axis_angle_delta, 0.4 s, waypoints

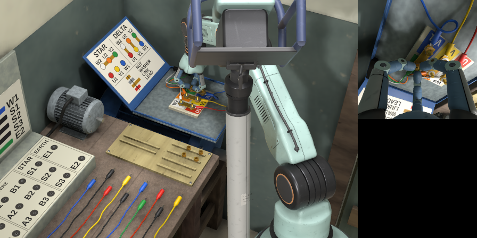R 616 28 27, 1 1 -100, -70 72 0, 11, tips 0 -13 133, 12 7 133, -12 7 133. Base. Camera -847 685 1344, 68 -28 -67, -37 -93 2

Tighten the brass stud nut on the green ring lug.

position: 0.0 0.0 0.1; rotation: 0.00 0.00 -1.00 12.9; gripper: 0.4; thumb: 0.0 0.3 -0.1; index: -0.6 -0.3 -0.1; middle: 0.3 -0.2 -0.1
